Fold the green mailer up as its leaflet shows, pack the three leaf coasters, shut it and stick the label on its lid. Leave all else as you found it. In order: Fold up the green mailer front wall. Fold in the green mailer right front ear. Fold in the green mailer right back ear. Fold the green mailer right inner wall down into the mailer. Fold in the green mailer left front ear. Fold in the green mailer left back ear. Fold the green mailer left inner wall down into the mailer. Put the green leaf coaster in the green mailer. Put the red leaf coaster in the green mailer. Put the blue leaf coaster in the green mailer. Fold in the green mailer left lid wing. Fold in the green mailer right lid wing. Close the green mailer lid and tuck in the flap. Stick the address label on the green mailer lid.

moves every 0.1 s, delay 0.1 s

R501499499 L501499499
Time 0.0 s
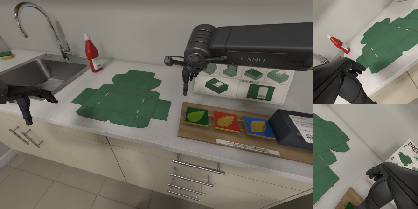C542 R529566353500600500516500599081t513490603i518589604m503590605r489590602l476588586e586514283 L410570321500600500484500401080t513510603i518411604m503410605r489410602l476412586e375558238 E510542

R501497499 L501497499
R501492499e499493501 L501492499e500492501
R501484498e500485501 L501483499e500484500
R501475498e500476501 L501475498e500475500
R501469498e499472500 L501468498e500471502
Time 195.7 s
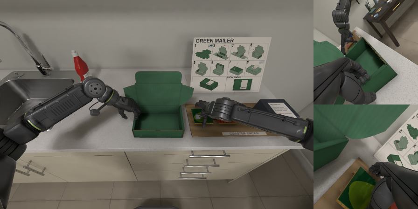C547 R555625347499600505496495600081t512477596i518601597m503602598r490602595l477598578e615567277 L472612334502600506400502498028t512481605i518440605m503441604r490440602l477438592e397577282 E500548

Li500497501
R498500501 Lm499494505
hold
Rt494501500i501497502m500497502r499497503 L497513500
R499500501t493507503i501495503m500493502r499493503
Rt494509504i501493503m500492502r498492503
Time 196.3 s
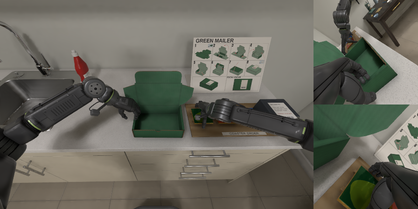C547 R555626347499600506496494600081t509478596i518599598m503600599r489601596l477598578e615567277 L473612334502600506400502498028t512481605i518440605m503441604r490440602l477438592e397577282 E500548

Rt496508504i500493503m500492502r499492503 Lm500493505
Rt497506503i500492503m500493502r500492502
Rt495504501i500492502m500494501r500492502
Rt492505500i500492502m500494501r500492502 Li500498501
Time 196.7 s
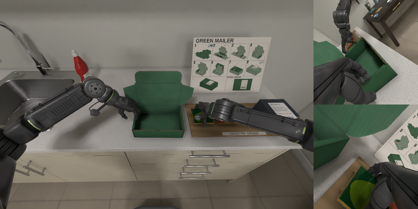C547 R555626347499600506496494600081t504486601i519590601m503590602r488590599l476598578e615567277 L472612334502600506400502498028t512481605i518440605m503441604r490440602l477438592e397577282 E500548

Rt491507500i500492502m499494502r500492501 Lm499493506
Rt493508501i500492502r500492501
Ri500492502m499495502r500492501
Ri500492501m500494501 Lm500491505
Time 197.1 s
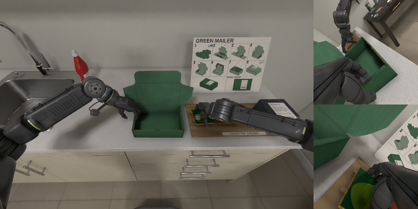C547 R555626347499600506496494600081t495485598i519585603m503586603r488586600l476598578e615567277 L473612334502600506400502498027t512481605i518440606m503442605r490440602l477438592e397577282 E500548

Rt500510503m500495500
Rt501511504m500496500 Li500501499m500487505
Lm499484506
Lm499480507
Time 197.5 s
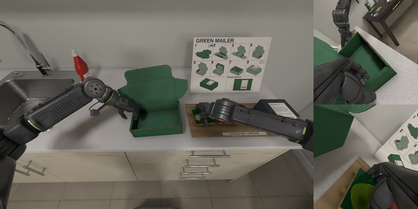C547 R555626347499600506496494600081t495484598i519584603m503585603r488585600l476598578e616567276 L472612334501600506400501498023t512481605i518440605m504450602r490440602l477438592e397577281 E500548

Li500501500m499477508
Lm499475508
R500500500 L500510499499500497500m499473507
R500498500 L499510499499501490500m499472507
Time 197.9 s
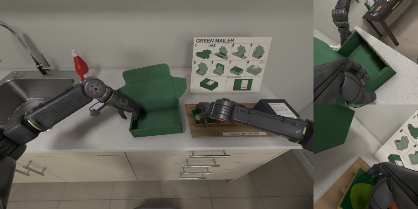C547 R555626346499600506496494600081t495484598i519584603m503585603r488585600l476598578e616567276 L472612334502600506400502498024t512481605i518440605m504449602r490440602l477438592e397577281 E500548

R500494500 L499510499499501484500m499471507
R499487501 L498511499499501481500m499475505
R500474495500497500500e507484496 L498512500499501480500m499481504
R502458483500491500500 L499510500500501480500m499488503
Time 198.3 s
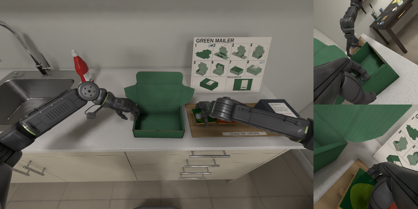C547 R555623346499600506496494600081t495484598i519584603m503585603r488585600l476598578e616566276 L473613334520598506402520499036t512481605i518439605m503426608r490440602l477438592e395580277 E500548

R503456478500489500500 L499507499500501484500i500502500m500513499
R502469483500491500500 L500505498501500490500i500502500m501517498
R501486491 Li500502500m501515497
Li500502500m501508497
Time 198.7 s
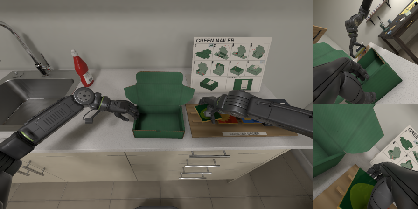C547 R556610340499600506485494599081t495484598i519584603m503585603r488585600l476598578e621559270 L473614334538592506408538500031t512481605i518440605m503436607r490440602l477438592e394585272 E500548

hold
Lm500505498
R499498496500498500500
R497492482500486500500 Lm500504499
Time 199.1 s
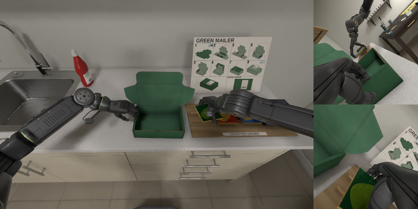C547 R556610340499600505484494599081t495484598i519584603m503585603r488585600l476598578e621559270 L473614334538592506408538500029t512481605i518441605m503439605r490440602l477438592e394585272 E500548

R494485466500472500500 Lm500504499
R488482457500461500500
R482484456500457500500 Lm500505499
R476487461500456500500
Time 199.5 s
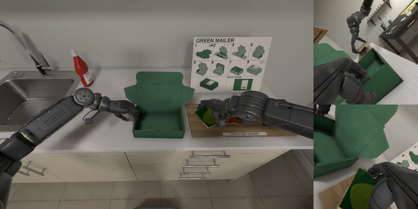C547 R553606330498600505454495589081t495484598i519584603m503585603r488585600l476598578e625556263 L473614334538592506408538500028t512481605i518441605m503439605r490440602l477438592e394585272 E500548

R469489468499455500500 Li500500501
R459491480499455501500
R449493492499456501500
R441495502500458501500e468506557
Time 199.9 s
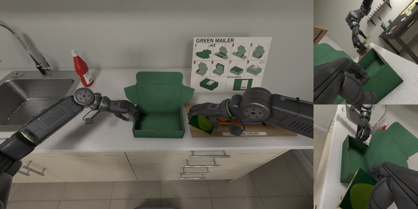C547 R542602320496600503416495554081t495484598i519584603m503585603r488585600l476598578e625554263 L473614334538592506408538500028t512481605i517441606m503440605r490440602l477438592e394585272 E500548

R435497510500462501500e458506564
R432499517500471501500e450506564 Li500499500m500505499
R432502523500479500500e444507560
R437513524500487500500e445513549 Li501499500
